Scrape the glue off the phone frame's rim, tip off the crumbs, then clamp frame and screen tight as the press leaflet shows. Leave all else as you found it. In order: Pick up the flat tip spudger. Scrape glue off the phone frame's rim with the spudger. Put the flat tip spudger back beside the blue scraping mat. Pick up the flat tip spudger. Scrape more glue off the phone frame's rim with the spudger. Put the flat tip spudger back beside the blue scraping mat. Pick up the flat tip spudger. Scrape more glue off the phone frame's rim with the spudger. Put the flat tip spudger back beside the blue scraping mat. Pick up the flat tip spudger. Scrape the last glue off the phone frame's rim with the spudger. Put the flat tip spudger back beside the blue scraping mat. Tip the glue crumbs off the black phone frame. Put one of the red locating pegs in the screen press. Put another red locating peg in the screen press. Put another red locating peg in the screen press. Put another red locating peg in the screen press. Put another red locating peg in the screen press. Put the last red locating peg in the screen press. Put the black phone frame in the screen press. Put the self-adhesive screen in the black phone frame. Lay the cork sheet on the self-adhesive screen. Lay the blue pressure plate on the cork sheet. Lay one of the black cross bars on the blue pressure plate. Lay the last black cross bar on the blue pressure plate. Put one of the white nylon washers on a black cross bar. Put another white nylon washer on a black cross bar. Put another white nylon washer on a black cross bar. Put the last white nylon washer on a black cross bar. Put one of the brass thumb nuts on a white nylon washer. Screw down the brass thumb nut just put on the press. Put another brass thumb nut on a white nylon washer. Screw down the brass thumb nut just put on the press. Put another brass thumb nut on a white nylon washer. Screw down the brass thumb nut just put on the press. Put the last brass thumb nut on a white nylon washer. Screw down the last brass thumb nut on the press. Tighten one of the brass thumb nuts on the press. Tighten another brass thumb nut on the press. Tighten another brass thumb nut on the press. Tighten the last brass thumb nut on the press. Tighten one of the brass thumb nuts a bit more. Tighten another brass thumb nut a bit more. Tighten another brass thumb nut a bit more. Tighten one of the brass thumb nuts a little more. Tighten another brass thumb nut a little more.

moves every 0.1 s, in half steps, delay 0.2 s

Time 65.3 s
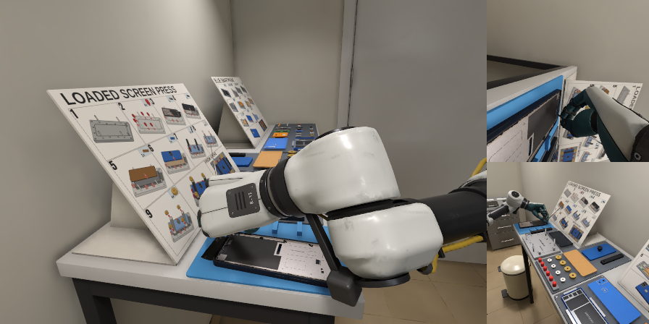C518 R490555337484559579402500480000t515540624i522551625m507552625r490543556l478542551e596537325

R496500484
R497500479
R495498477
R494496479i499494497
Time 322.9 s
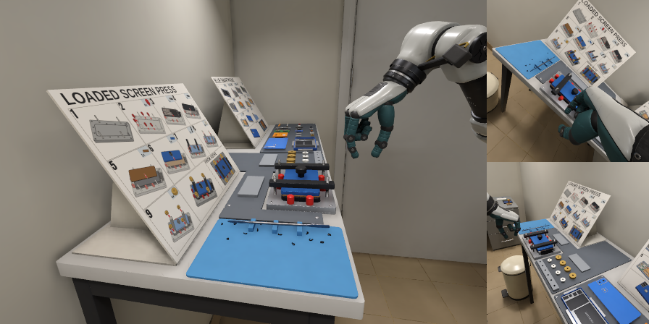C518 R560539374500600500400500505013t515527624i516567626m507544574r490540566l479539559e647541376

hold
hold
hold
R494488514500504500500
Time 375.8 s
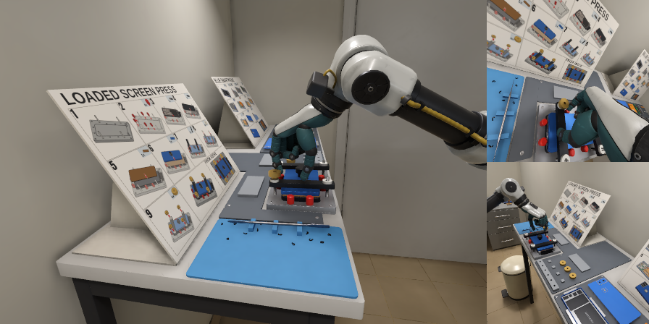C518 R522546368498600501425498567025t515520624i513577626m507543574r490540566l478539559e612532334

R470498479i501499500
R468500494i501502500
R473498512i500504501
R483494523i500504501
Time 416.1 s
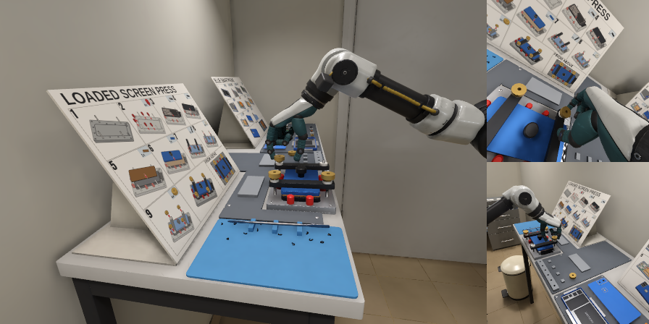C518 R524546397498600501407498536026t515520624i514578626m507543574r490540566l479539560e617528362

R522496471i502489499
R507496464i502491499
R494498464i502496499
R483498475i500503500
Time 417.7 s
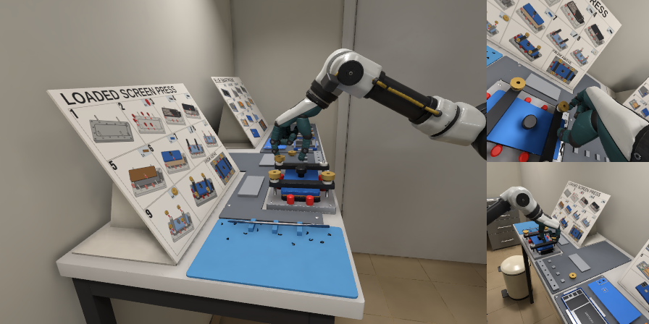C518 R527546398498600501407498536026t515520624i513579626m507543574r490540566l479539560e620530364

R496498460i502493499
R483498467
R474498478
R477496483i500502501
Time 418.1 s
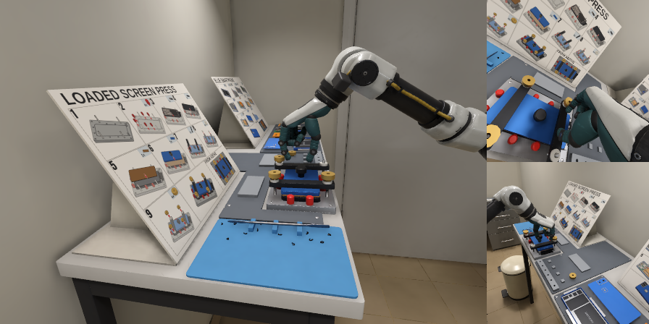C518 R530546393498600501407498537021t515520624i515569625m507543574r490540566l479539560e621533362

R486494488i500502501
R497476506500502500500t501505499i500496499m500500499r500500499l500500499
R507462529500504500500t500502500i499500500m500500501r500501500l501500500
R516466562500510500500r500500501
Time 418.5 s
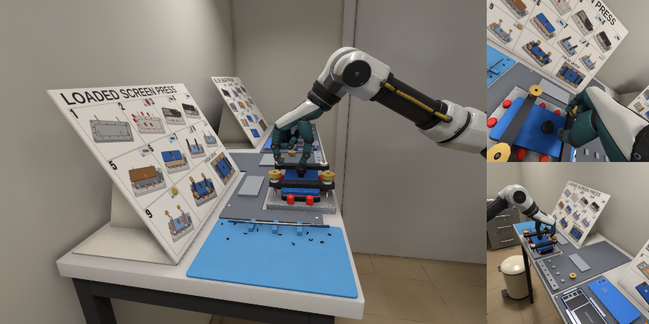C518 R525546389498600500407498536022t515520625i515571626m507543574r490540566l479539560e617532358

R520482587500514500500r500500501l500500501
R523494601500518500500i500501500
R524496603501520501500
R523496601501522501500
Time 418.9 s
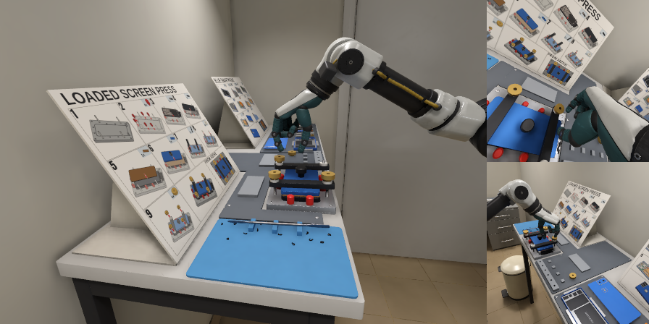C518 R527541401499600500409499542020t515522624i515571626m507543574r490540566l479539560e617527365

R523494601500520500500
R523494601500520500500
R524498600501520501500
R523514590501518501500
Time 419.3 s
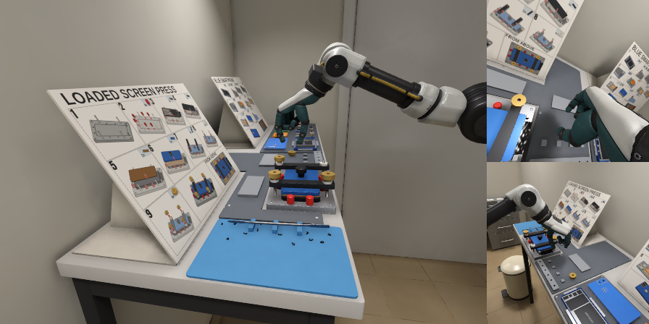C518 R531541423499600500416499555020t515522625i515572625m507543575r490540566l478539560e619521375

R519530577503514500500
R513540550503508500500
R509540524
R504528507
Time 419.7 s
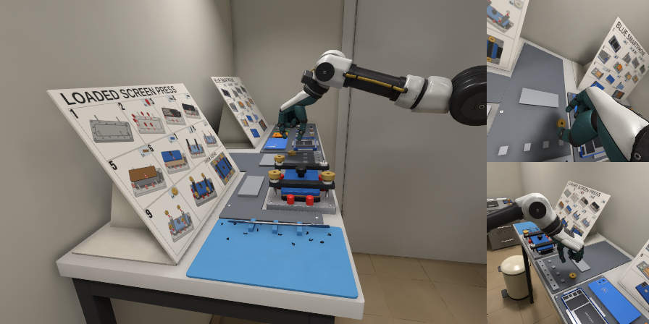C518 R536545443499600500424499565020t515522625i515572625m507543575r490540566l478539560e618514380

R503510500
R503500497
R503496497500500500500
hold
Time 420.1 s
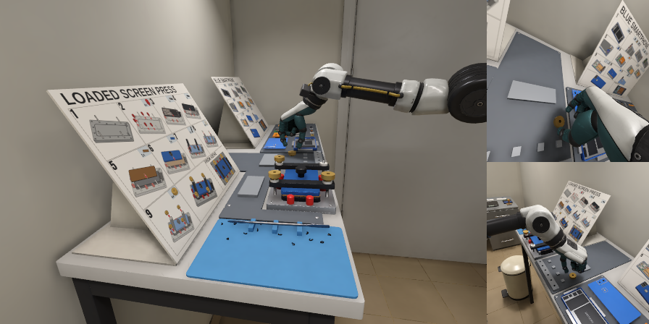C518 R536551446499600501425498566020t515522625i515572625m507543575r490540566l478539560e618513380

hold
hold
hold
hold
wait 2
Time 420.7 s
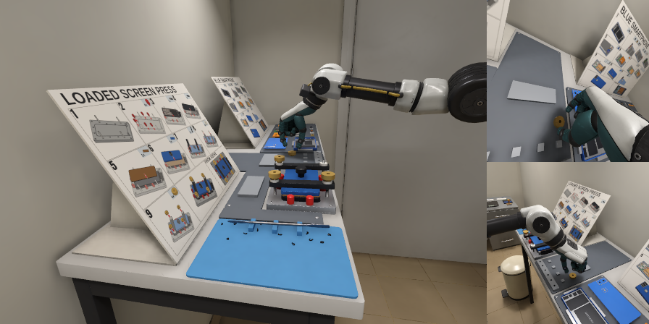C518 R536551447499600501425499566020t515522625i515572625m507543575r490540566l478539560e618513380

R504512496
R504528496
R503530494
R502514496
R504504496
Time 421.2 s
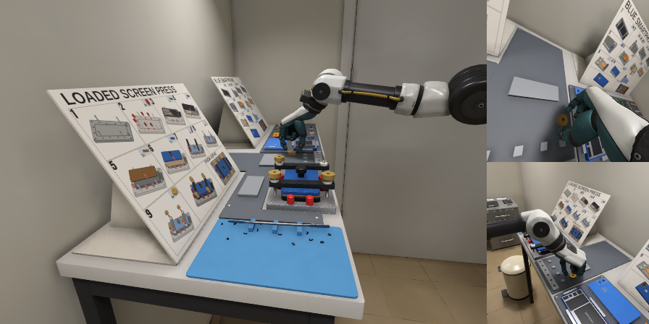C518 R536556446499600501425499566020t515522625i515572625m507543575r490540566l478539560e618514380

hold
hold
Rt500506500i500495500
R503496497
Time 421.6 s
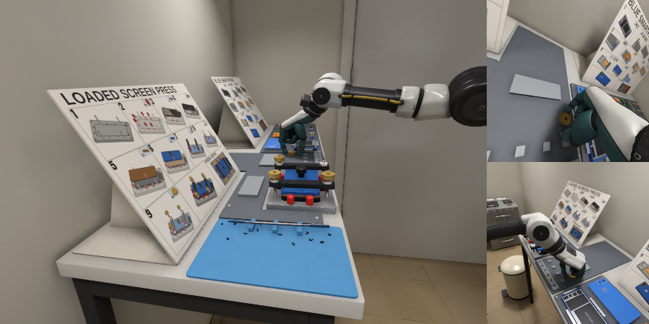C518 R536557446499600501425499566020t515522625i515572625m507543575r490540566l478539560e619515380

Rt500505500i500495500
Rt500505500i500495500
Rt500502499i500497499
R503496497t501506498i501493498m500500498r500500498l501500498
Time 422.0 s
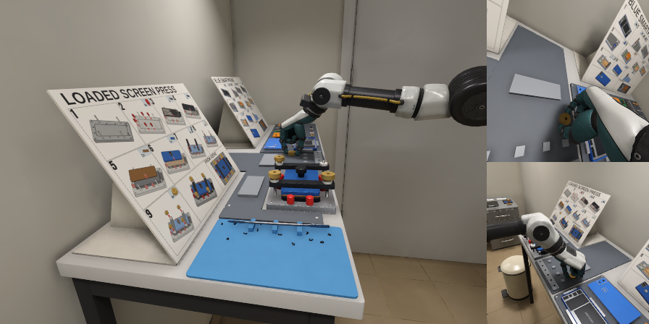C518 R536558446499600501425499566012t515528625i515567626m507543575r490540566l478539560e618515380

Rt501510497i502490497m500500497r500500497l501500497
Rt501511497i502490497m500500497r500500497
Rm500500497r500500497l501500497
Rm500500497r500500497
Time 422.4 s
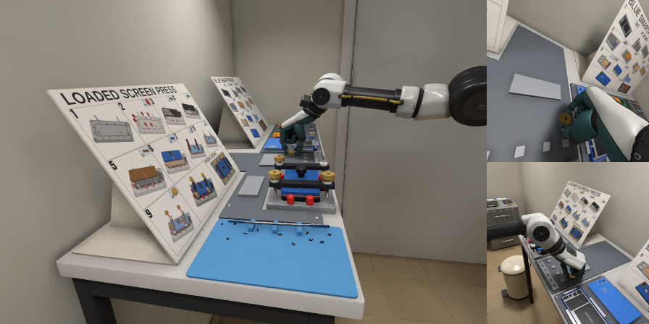C518 R536558446499600501425499566009t515530624i516564625m507543572r490540564l479539558e618515380

Rm500500497r500500497l501500497
Rm500500497r500500497
Rm500500497r500500497l500500498
R503496497
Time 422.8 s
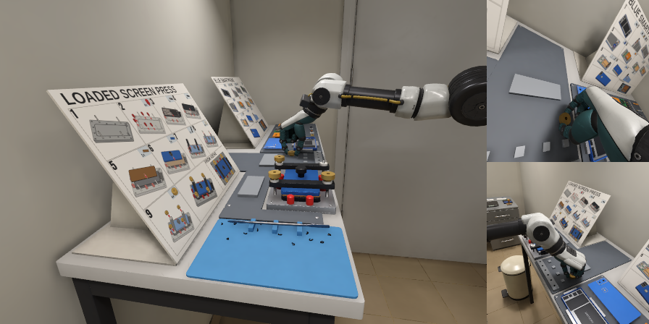C518 R536558446499600501425499566009t515530624i516564625m507544569r491540561l480539555e618515380

Rm500500497r499501498l500501498
hold
R503480494
R503454492m500501498r500501499l500501499
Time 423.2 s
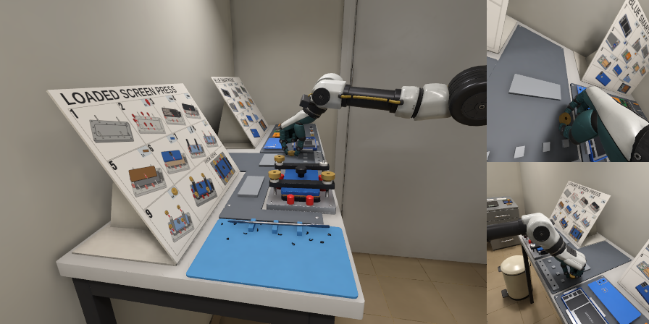C518 R536558446499600501425499566009t515530624i516564625m507544565r490540558l479540552e618514380

R506430480
R510416461
R514428435r500502499l500501499
R516456412
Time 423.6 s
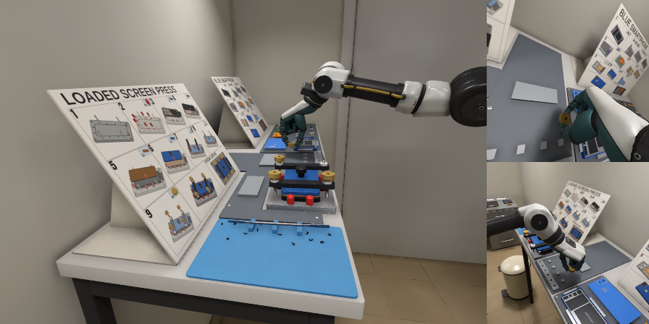C518 R537548444499600501425498566010t515530624i516564625m507545563r490541557l479541551e619515380

R517482395
R519492388
R519494388
R519496388
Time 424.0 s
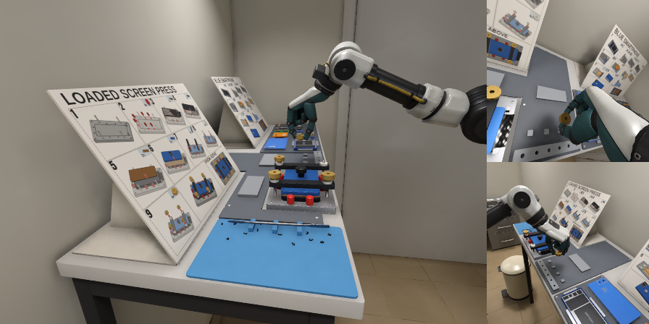C518 R540540425498600502425498566010t515530624i516564625m507545563r490543556l478542550e625524379

R517498389
R517498395
R515502413
R510510437
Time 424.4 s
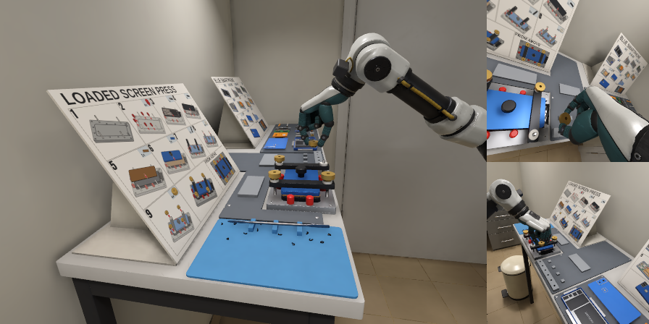C518 R543540403498600501425498566010t515530624i516564625m507545563r490543556l478542550e628534370

R507514461
R504510480
R502502490
hold
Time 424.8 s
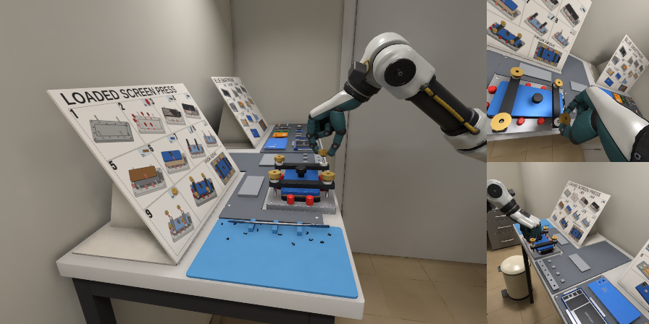C518 R545543391499600501425498566010t515530624i516564625m507545563r490543556l478542550e628540360

hold
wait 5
R501496499504500499500
R501498499t502510498i501491498
R501502499503500497500
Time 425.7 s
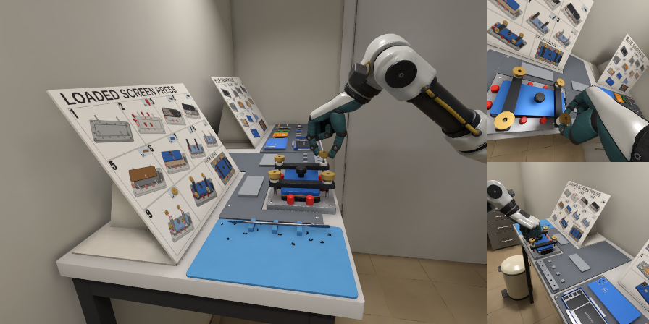C518 R545543391499600501425499566010t515530624i516564625m507545563r490543556l478542550e628541359

R501506499
R501508499500500500500
R503506497t500505499i500495499
Rt499500500i501500500
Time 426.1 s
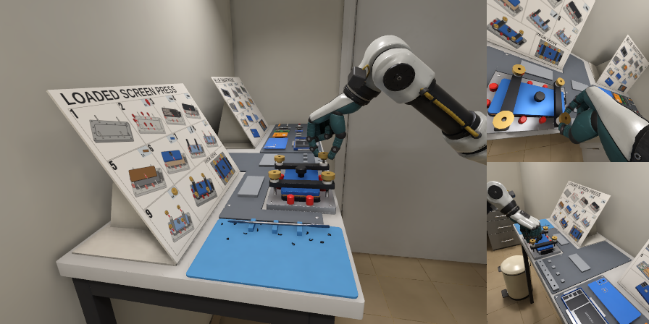C518 R545544391500600503425498566009t516530624i516565625m507545563r490543556l478542550e628541358

Rt500498500i500502500
Rt500496500i500504500
Rt500492500i500507500m500499503r500499502l500499501
R501496499i500506500m500499506r500497503l501498505
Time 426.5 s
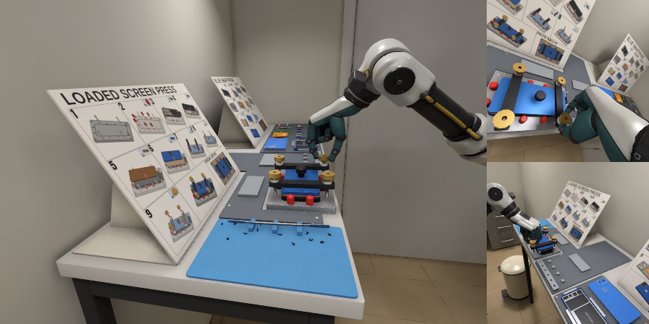C518 R545545391500600503425498566011t516529624i516566625m507545563r490543556l478542550e628541358

Rt499495500r500498506l500499504
Rm499500506r500499504l501498504
Ri499500500m499500506l500499504
Rr500500502l501499504
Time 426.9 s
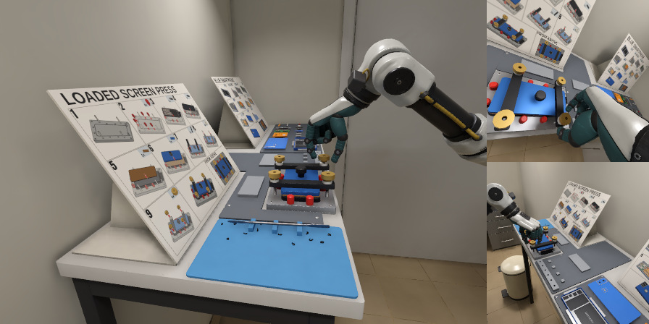C518 R545545391500600503425498566022t516522624i516573625m507543568r490540559l478540554e628541358

Rr500500502l500501503
Rr500500502l500500502
Rr500500502l500500501
R503496497r500500502
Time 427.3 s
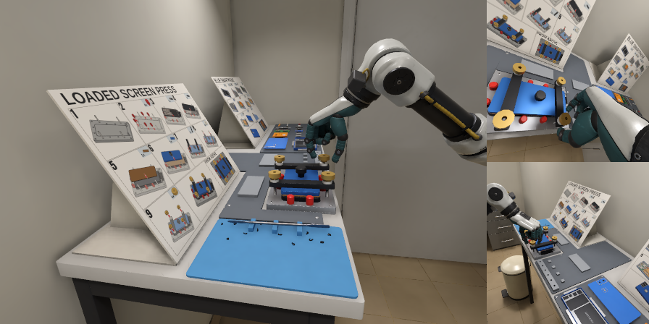C518 R545545391500600503425498566023t515521624i515573625m506543574r490540564l478539559e628541358

R509496489499500501500
R516494485497500503500
R526494490
R531494498i500499500
R536498497
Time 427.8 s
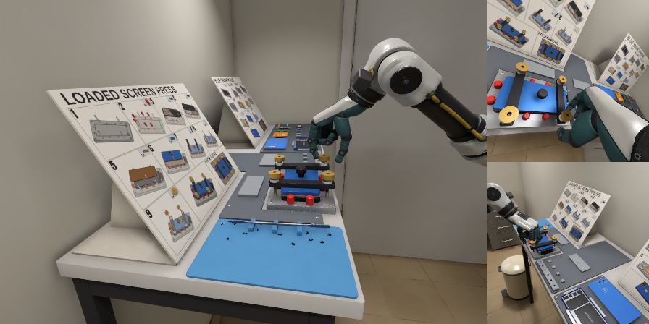C518 R547545389499600501425498566024t515521624i515575626m506543574r490540565l478539560e630542358

R533498486i501492499
R525496474i501490499
R511496465i502488499
R493498463i503489499
